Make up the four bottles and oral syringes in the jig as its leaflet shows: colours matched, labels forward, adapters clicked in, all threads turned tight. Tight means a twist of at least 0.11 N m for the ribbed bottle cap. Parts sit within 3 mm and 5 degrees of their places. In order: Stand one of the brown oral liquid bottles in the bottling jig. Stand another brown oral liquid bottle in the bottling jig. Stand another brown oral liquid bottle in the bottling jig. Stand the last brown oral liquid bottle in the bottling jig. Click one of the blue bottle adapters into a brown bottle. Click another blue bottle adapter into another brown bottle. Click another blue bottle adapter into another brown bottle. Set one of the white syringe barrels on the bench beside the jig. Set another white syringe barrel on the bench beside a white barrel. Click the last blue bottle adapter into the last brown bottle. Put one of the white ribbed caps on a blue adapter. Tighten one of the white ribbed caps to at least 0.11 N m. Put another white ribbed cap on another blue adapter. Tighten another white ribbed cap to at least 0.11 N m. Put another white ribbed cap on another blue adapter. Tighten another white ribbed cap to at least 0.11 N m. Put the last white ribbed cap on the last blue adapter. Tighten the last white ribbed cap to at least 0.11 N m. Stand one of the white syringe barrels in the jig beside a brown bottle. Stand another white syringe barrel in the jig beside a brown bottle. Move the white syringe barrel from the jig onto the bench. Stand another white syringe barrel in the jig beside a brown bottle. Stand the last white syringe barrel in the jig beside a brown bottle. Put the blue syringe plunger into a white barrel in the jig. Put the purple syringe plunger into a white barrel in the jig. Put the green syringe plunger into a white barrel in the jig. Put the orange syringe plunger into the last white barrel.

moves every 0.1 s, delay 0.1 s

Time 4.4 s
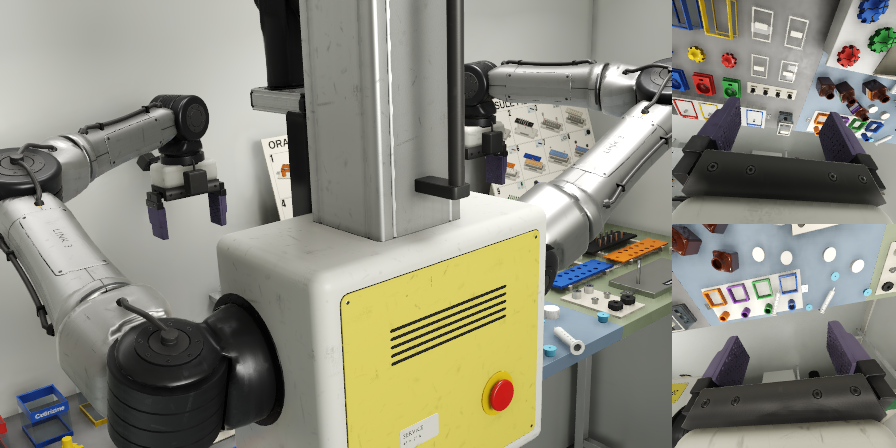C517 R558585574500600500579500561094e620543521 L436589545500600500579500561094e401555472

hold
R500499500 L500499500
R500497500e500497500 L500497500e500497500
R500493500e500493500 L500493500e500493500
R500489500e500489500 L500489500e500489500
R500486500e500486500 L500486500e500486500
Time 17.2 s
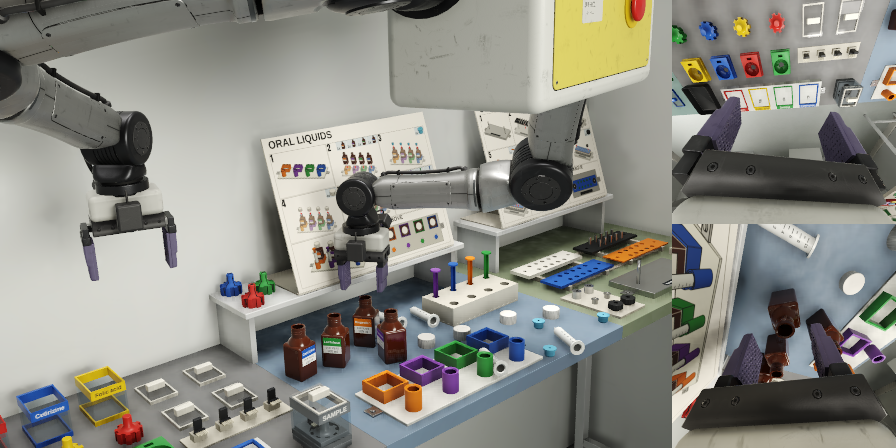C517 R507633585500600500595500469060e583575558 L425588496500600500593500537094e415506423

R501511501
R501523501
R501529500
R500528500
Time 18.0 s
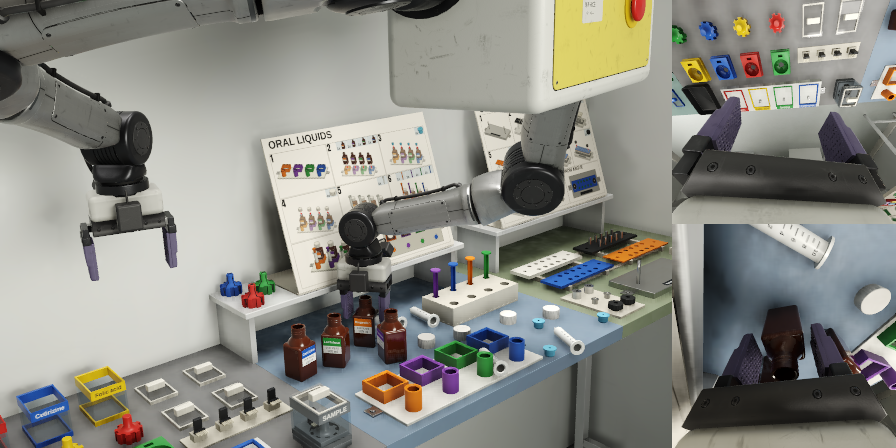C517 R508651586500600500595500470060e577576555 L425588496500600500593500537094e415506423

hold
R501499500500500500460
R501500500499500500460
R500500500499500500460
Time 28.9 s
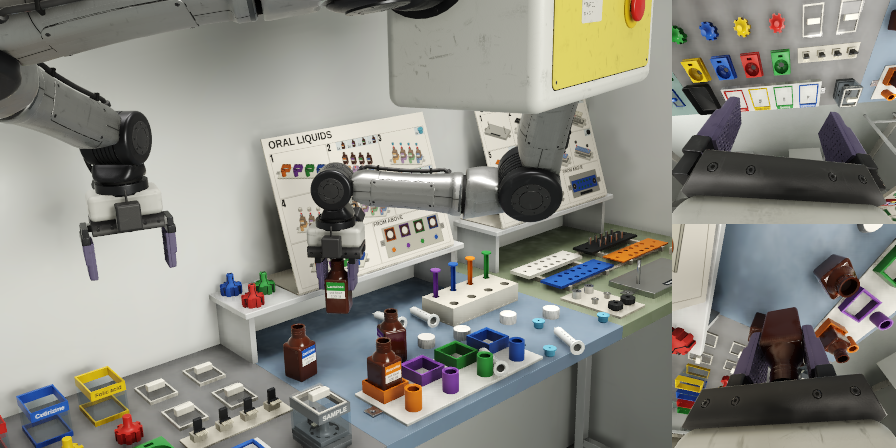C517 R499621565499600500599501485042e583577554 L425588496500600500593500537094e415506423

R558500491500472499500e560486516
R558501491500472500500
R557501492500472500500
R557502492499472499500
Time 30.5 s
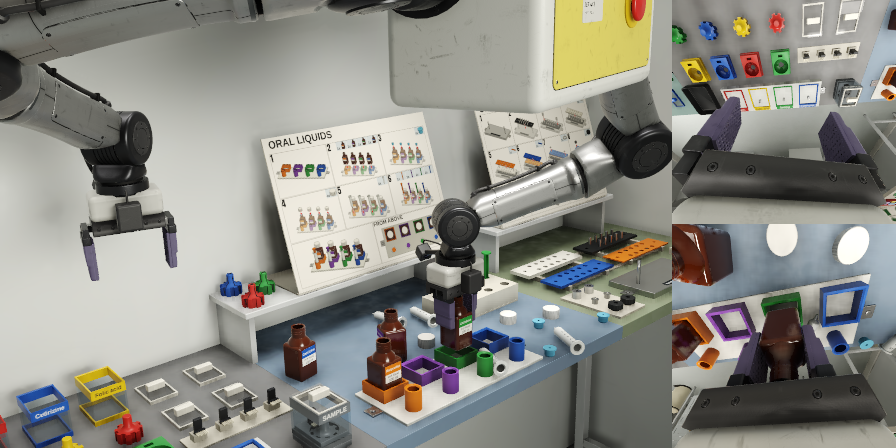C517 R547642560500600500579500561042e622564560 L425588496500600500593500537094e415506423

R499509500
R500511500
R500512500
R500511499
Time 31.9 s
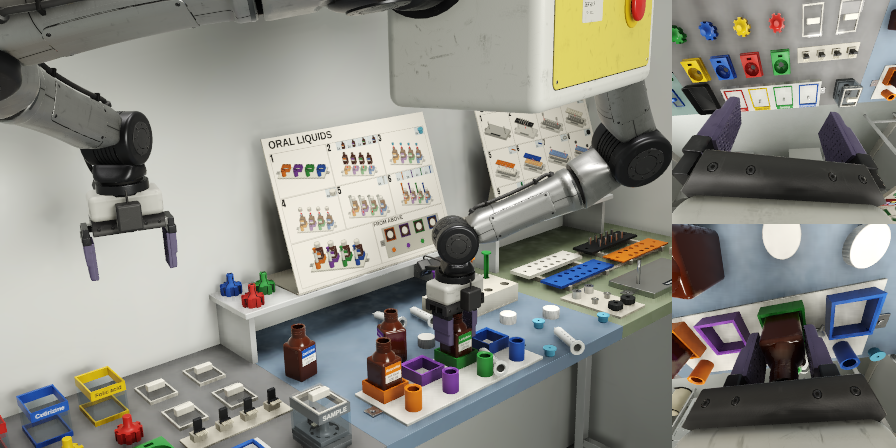C517 R546650560500600500579500561050e619567558 L425588496500600500593500537094e415506423

hold
hold
R500486500
R500470501500500500504
R497461502500502500500e508488513
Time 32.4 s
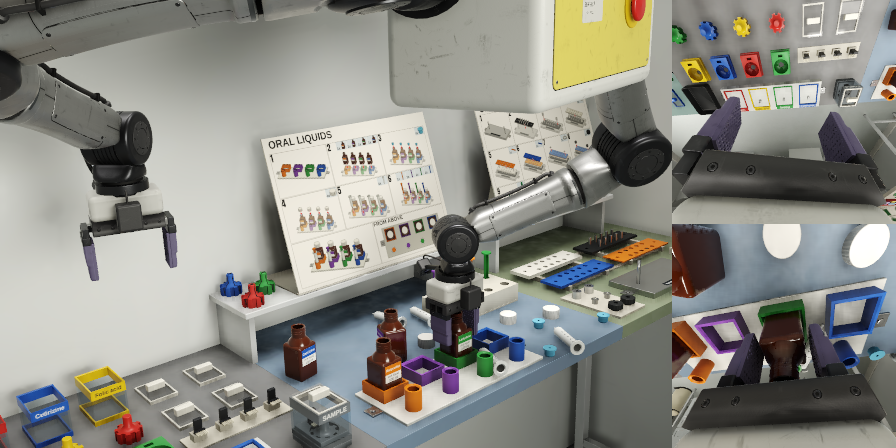C517 R546645559500600500579500561056e621565559 L425588496500600500593500537094e415506423

R490462503500504500500
R473472508500509500500
R458486513500514500500
R449493515500517500500
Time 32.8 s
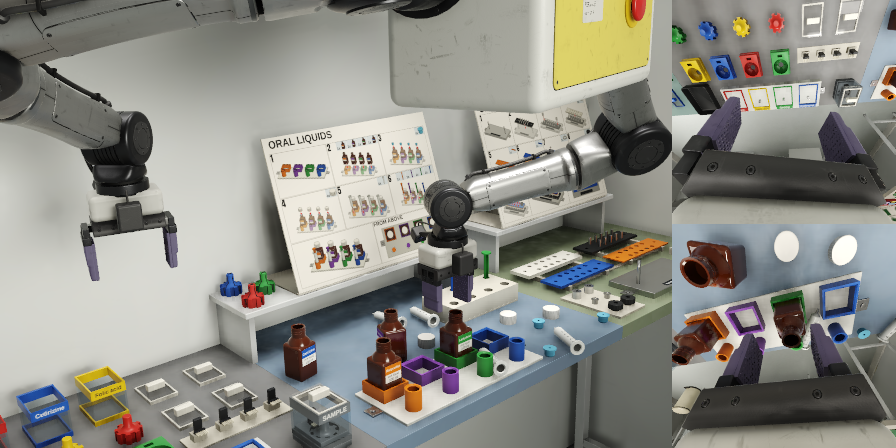C517 R541633561500600500584500555060e620564562 L426588496500600500593500537094e415506423

R451496515500516500500
R462503511500513500500
R474509508500510500500
R488508504
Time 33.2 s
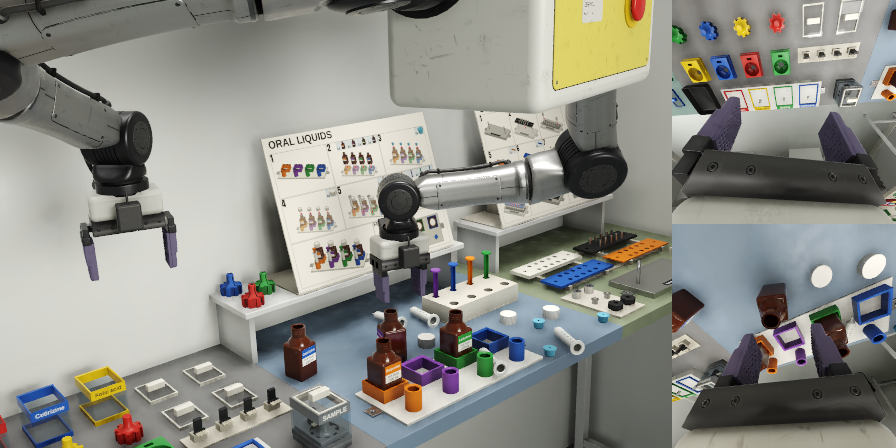C517 R520632567500600500594500533060e599573559 L425588496500600500593500537094e415506423

hold
R500500500500500500500
hold
R500502500
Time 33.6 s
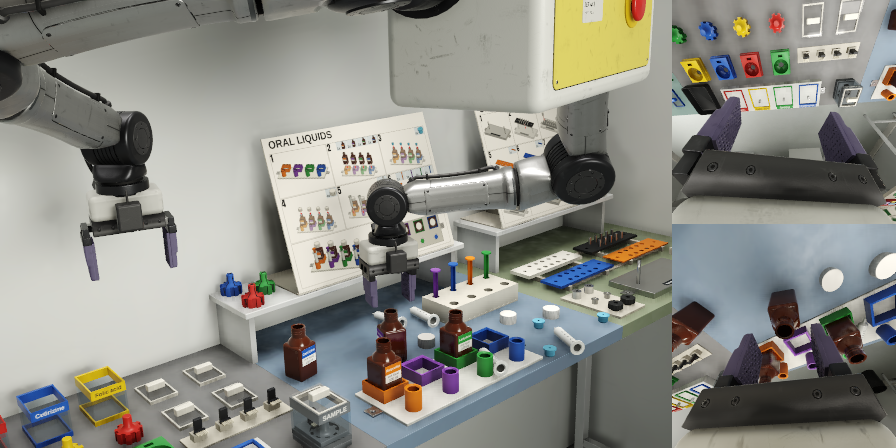C517 R518633567500600500595500530060e598573558 L425588496500600500593500537094e415506423

R501512501
R501522500
R500527500500501500500
R500528500
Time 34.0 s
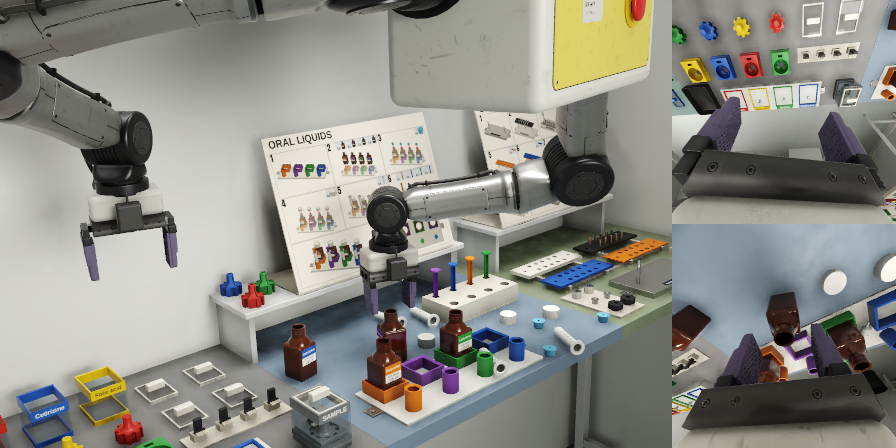C517 R518640567500600500595500530060e596575557 L425588496500600500593500537094e415506423

R500527500
R501524500
R500515500
R500505500
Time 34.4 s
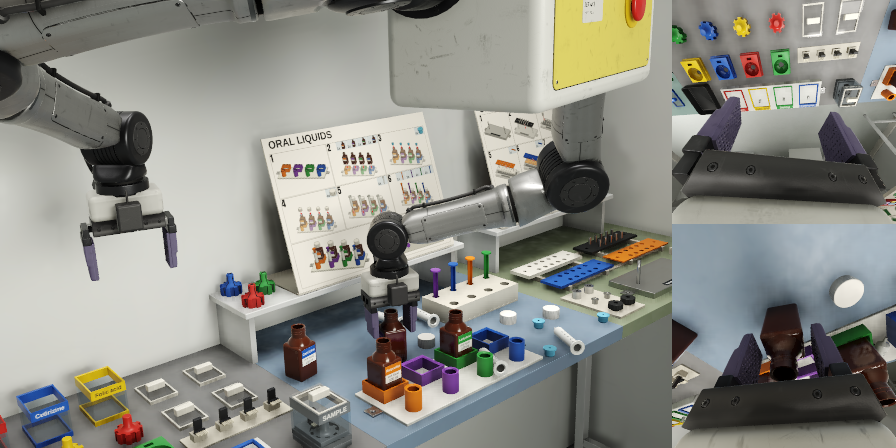C517 R518651567500600500596500530060e594576554 L425588496500600500593500537094e415506423

hold
R500499500500500500460
R500500500500500500460
R500500500500500500460
hold
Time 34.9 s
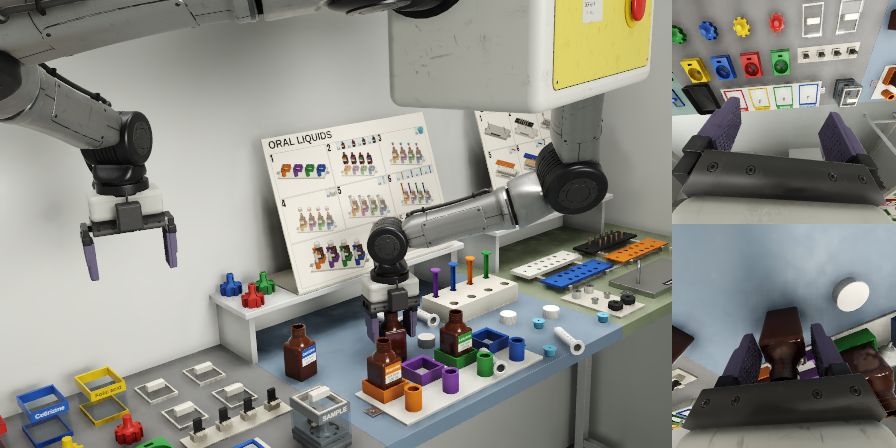C517 R518651568500600500596500530056e594576554 L425588496500600500593500537094e415506423

R500500500500500500460
R500500500500500500460
R500500500500500500490
R500500500500500500490
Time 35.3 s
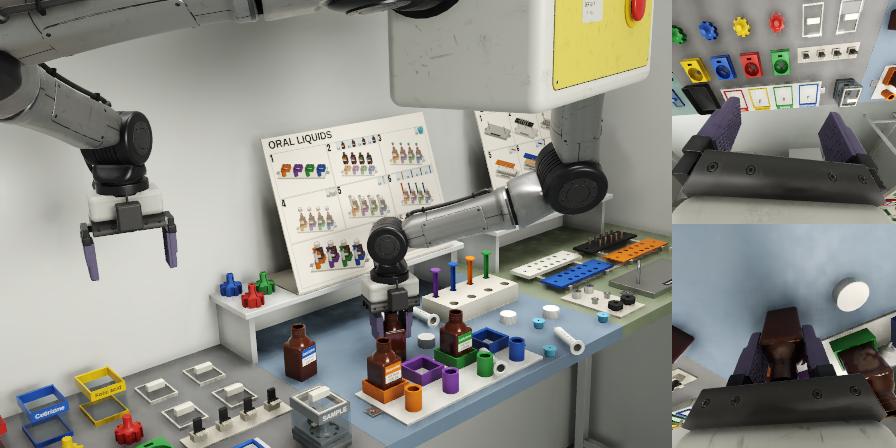C517 R518651567500600500596500530042e594576554 L425588496500600500593500537094e415506423

R500500500500500500490
R500500500500500500490
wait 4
R502488497500491500500e507495510
R503477494500480500500
R506476492500470500500
R507482488500463500500
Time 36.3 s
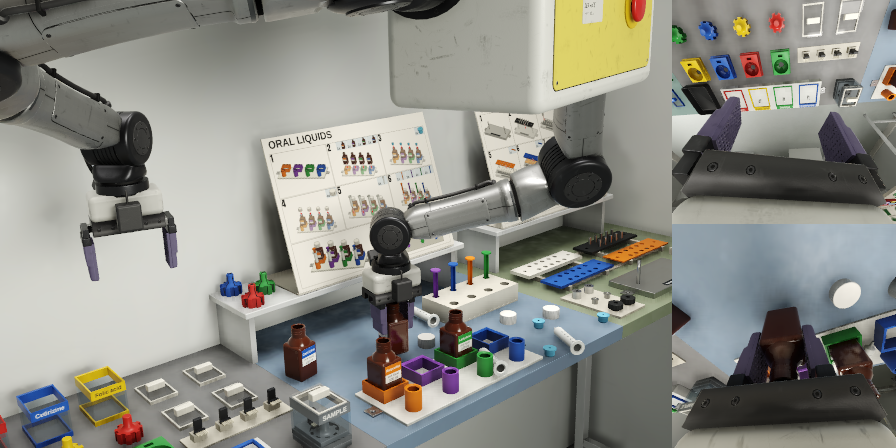C517 R520644565500600500585500553042e597573559 L425588496500600500593500537094e415506423

R508488484500459500500
R508493483500459500500
R508496483500459500500
R509496483500459500500
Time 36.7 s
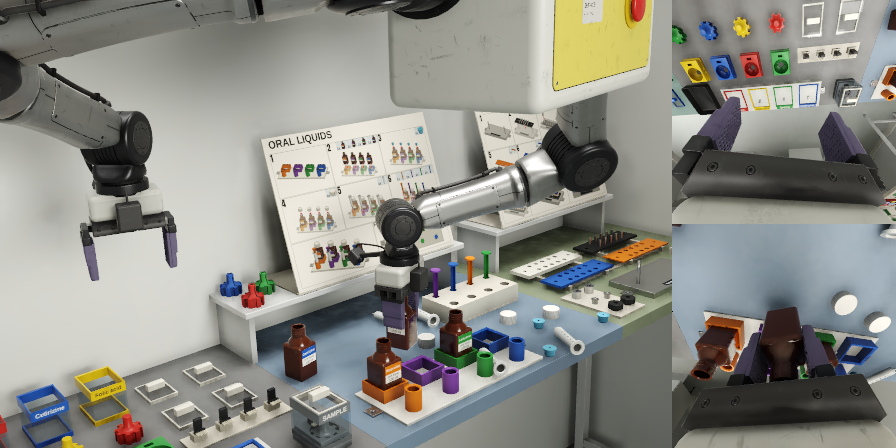C517 R523640558500600500539500592042e601568566 L425588496500600500593500537094e415506423

R509496483500459500500
R509497483500459500500
R508497482500459500500
R508498484500460500500
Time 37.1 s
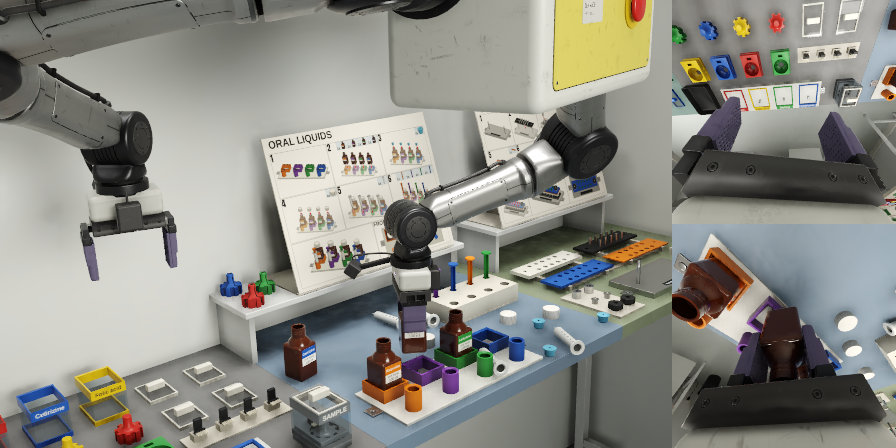C517 R527639551500600500478500598042e601564572 L425588496500600500593500537094e415506423

R507504486500464500500
R506510490500470500500
R503508495500482500500
hold
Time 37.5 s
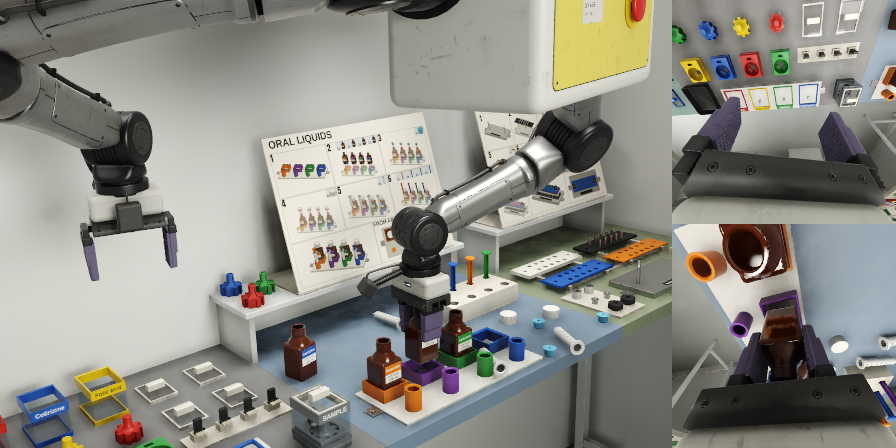C517 R530642546500600500440500580042e600563574 L425588496500600500593500537094e415506423

hold
hold
R499503499
R499506499
R499509499e495502499
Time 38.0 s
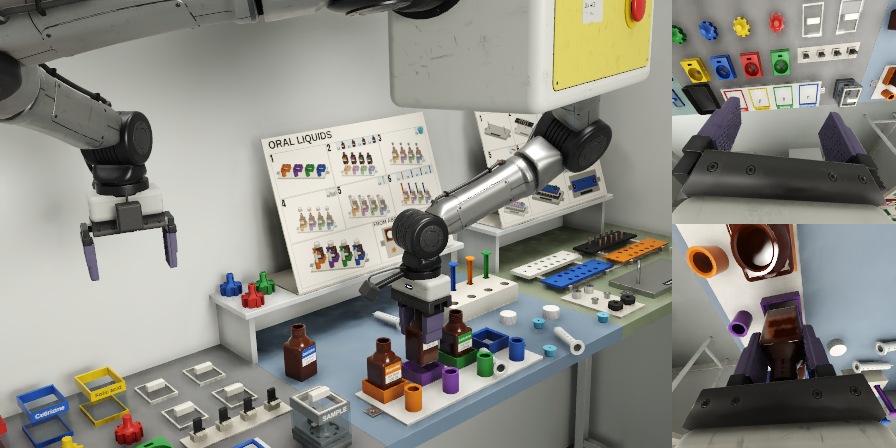C517 R530643546500600500439500579042e599564573 L425588496500600500593500537094e415506423

R500511500
R500512500
R500511499
R500508500
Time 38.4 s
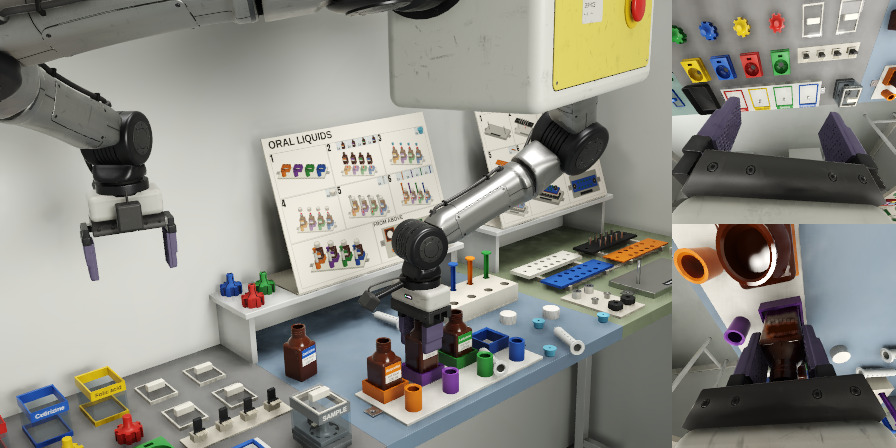C517 R530648546500600500439500579042e598565572 L425588496500600500593500537094e415506423

R500505501
R500502500
hold
hold
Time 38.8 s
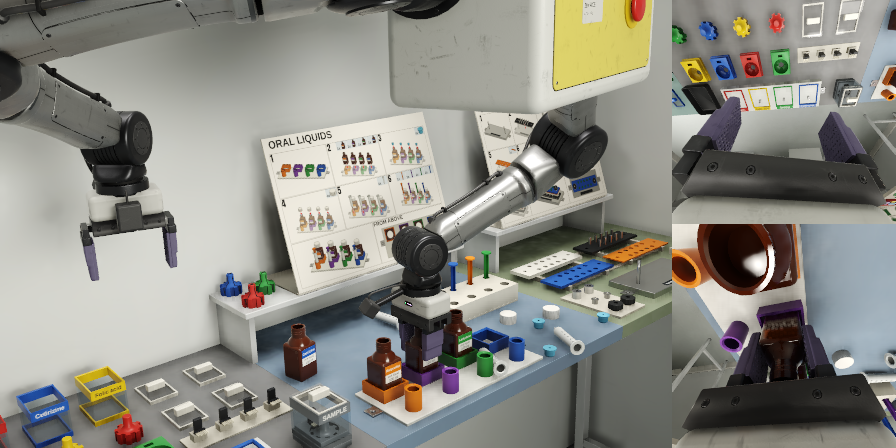C517 R530649546500600500439500580042e597565572 L425588496500600500593500537094e415506423

R500501500500500500514
hold
hold
hold
hold
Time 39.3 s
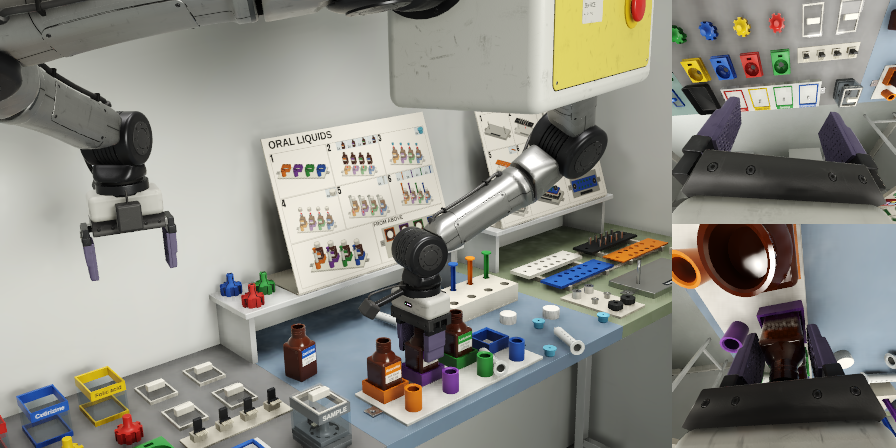C517 R530650546500600500439500579056e597565572 L425588496500600500593500537094e415506423

hold
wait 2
R500484500
R499468500500501500504
R495460502500505499500
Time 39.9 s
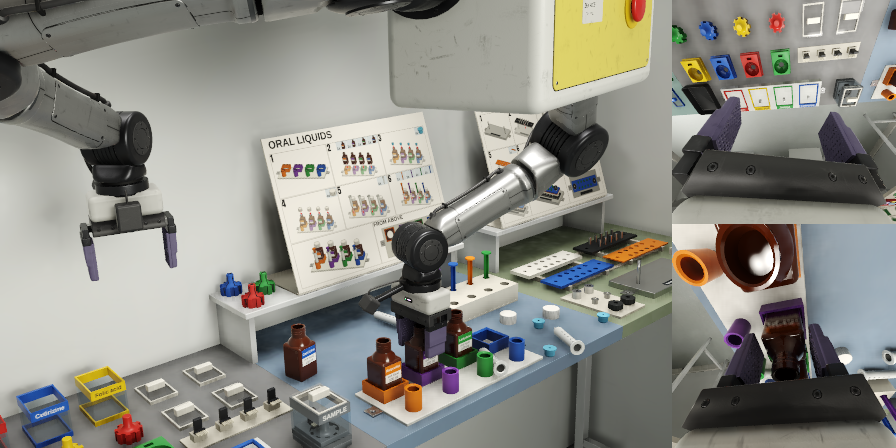C517 R530645546500600500439500580056e598565572 L425588496500600500593500537094e415506423

R487462503500511499500
R470475506500523500500
R454489509500534500500
R445496510500539500500
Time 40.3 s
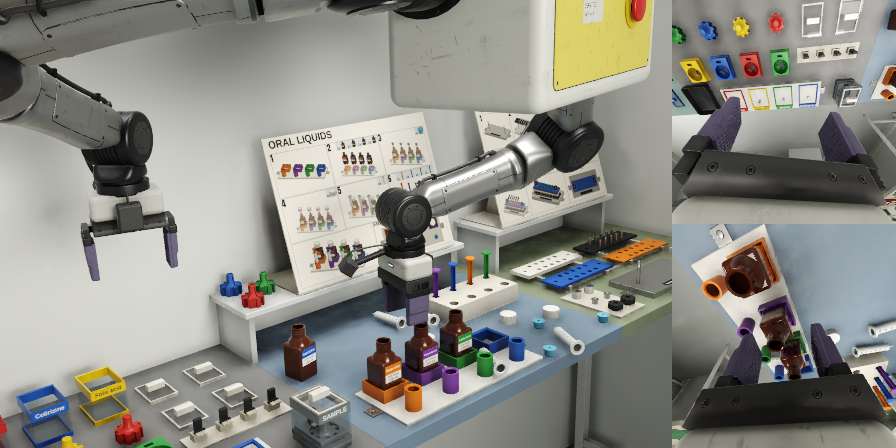C517 R521632548500600500461500592060e597563575 L426588496500600500593500537094e415506423

R444497511500539500500
R445497512500539500500
R446497511500539500500
R446497511500538501500
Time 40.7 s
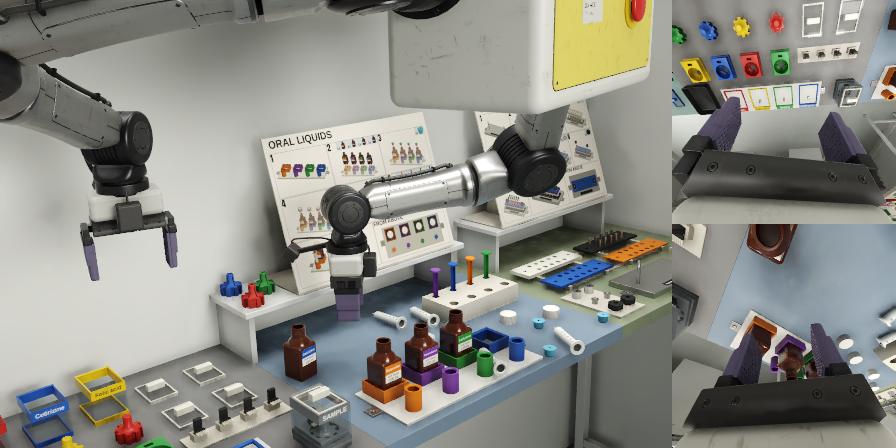C517 R494631553501600499526500597060e574572563 L425588496500600500593500537094e415506423

R450498511501536500500e453501483
R461504509501530500500
R474510506501521501500
R489510502500511501500
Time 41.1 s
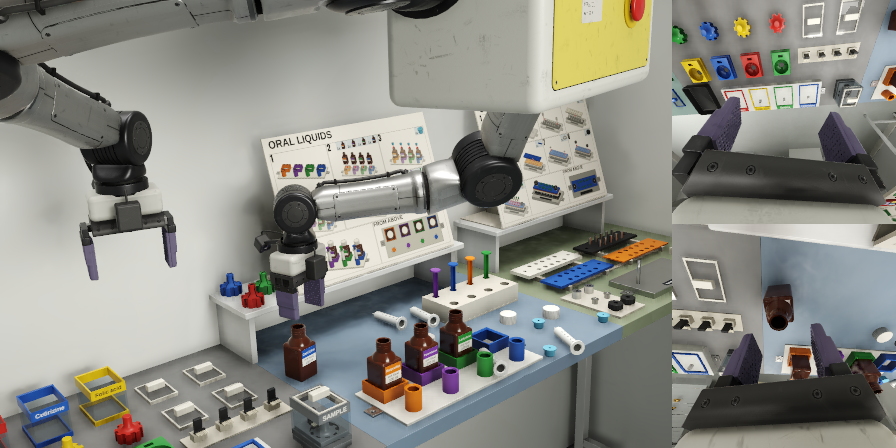C517 R477633556500600500565500576060e557572556 L425588496500600500593500537094e415506423

hold
hold
hold
hold
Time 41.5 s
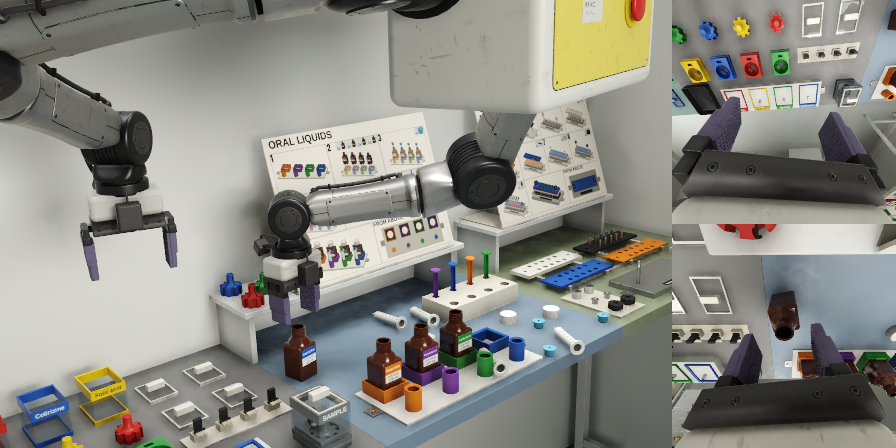C517 R476633556500600500567500574060e556572555 L425588496500600500593500537094e415506423

hold
R501511500
R501523499
R501529498
R500528499
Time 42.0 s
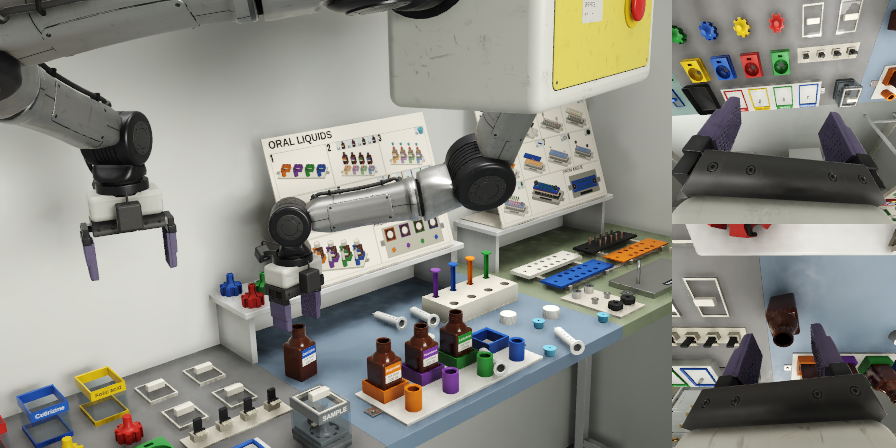C517 R476640556500600500567500574060e555573553 L425588496500600500593500537094e415506423

R500527500
R501524499
R501514499
hold
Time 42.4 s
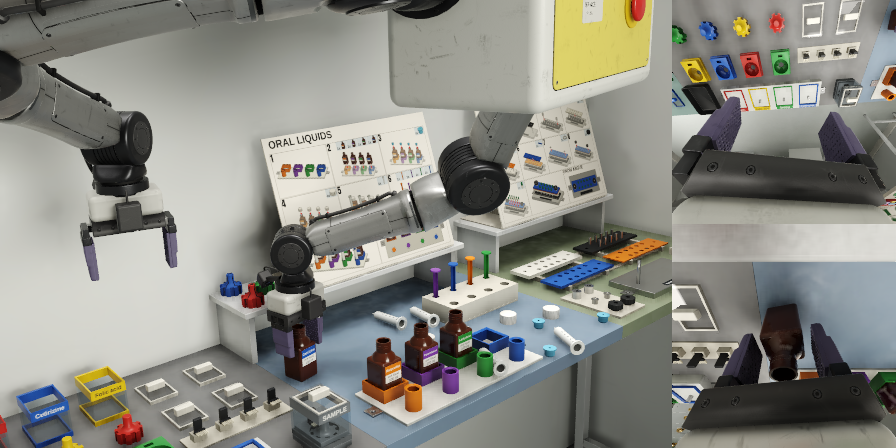C517 R477651555500600500567500574060e552573549 L425588496500600500593500537094e415506423

hold
R500500500500500499460
R500500500500500499460
R499500500500500500460
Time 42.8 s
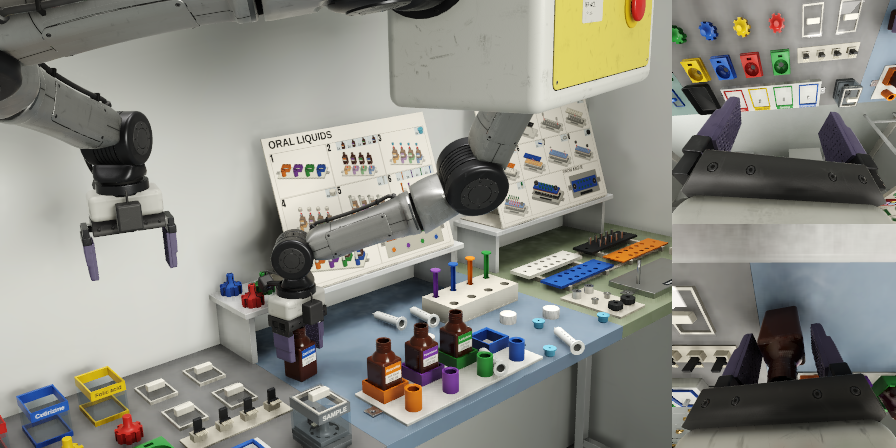C517 R477651555501600500567500575060e551573549 L425588496500600500593500537094e415506423

R500500500500500500460
R500500500500500500460
R500500500500500500490
R500500500500500500490
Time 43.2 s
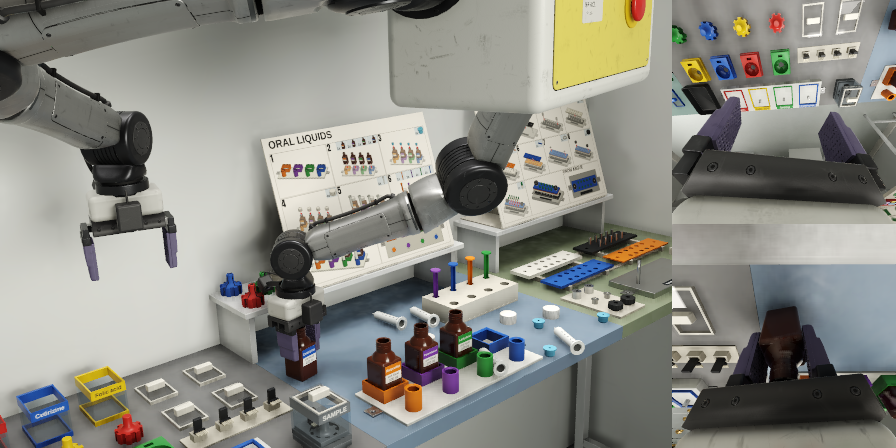C517 R477651555501600500567500575042e551573549 L425588496500600500593500537094e415506423

R500500500500500500490
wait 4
R499483500
R499466499
R499453500
R502448501500500500500e515497517
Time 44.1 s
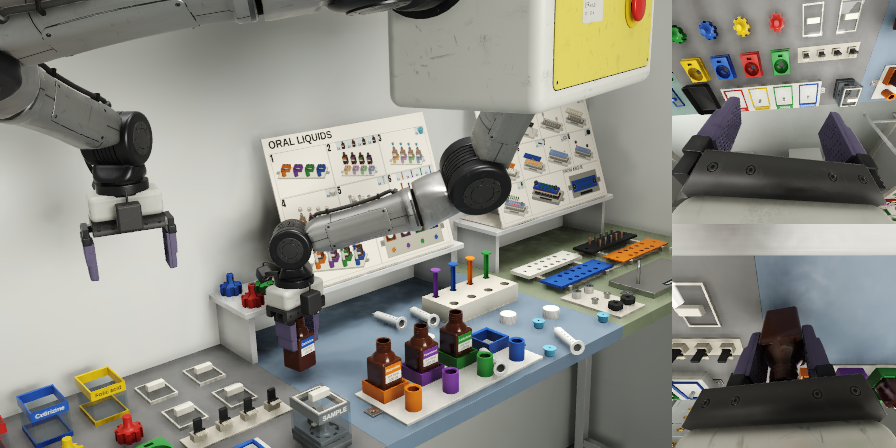C517 R476642555500600500567500574042e556573553 L425588496500600500593500537094e415506423

R510448502e519497519
R522455504500501500500e526498516
R537473506500502500500e538501513
R549490508500503500500e549501511
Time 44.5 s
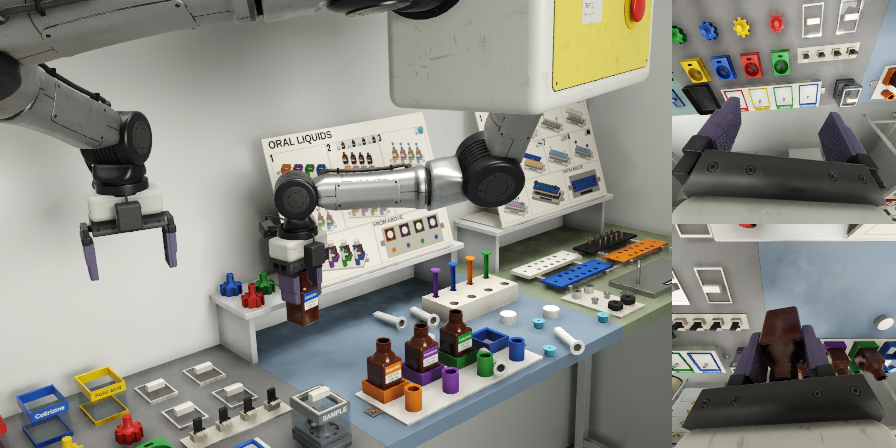C517 R483621556499600500567500574042e567572560 L425588496500600500593500537094e415506423

R557499510500504499500
R557500510500504499500
R555500510500503500500
R555501509499503500500
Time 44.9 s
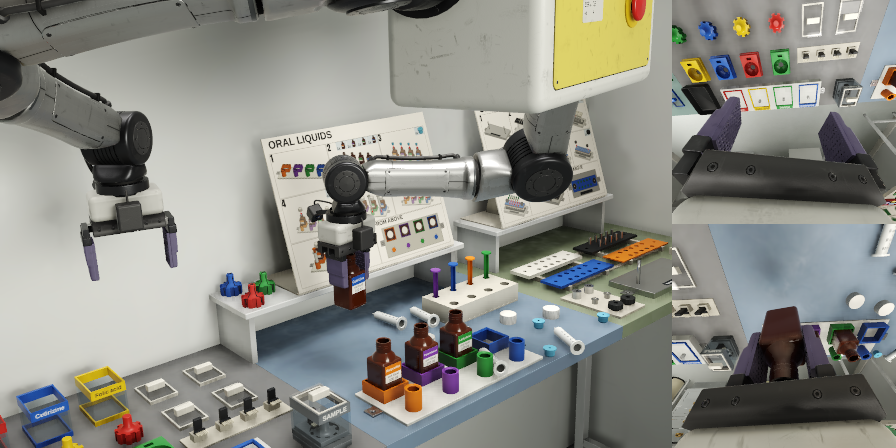C517 R506620561500600501571500570042e591571564 L425588496500600500593500537094e415506423

R555501509499504499500
R555500510500504500500
R555500510500503500500
R556500509500503500500
